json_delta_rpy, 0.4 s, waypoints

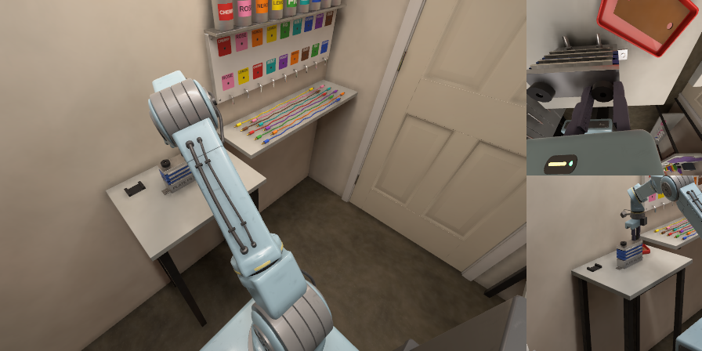R 654 -158 122, 0 0 -100, 15 -99 0, 28. Base. Camera -2 127 635, 52 -50 -69, -70 -72 0

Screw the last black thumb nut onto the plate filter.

{"arm": {"position": {"x": -9.9, "y": 2.4, "z": -1.1}, "rotation": {"roll": 0.0, "pitch": 0.0, "yaw": -42.8}, "grip": 0.00}, "base": {"forward": 0.1, "left": 0.0, "turn_left": 0.0}}
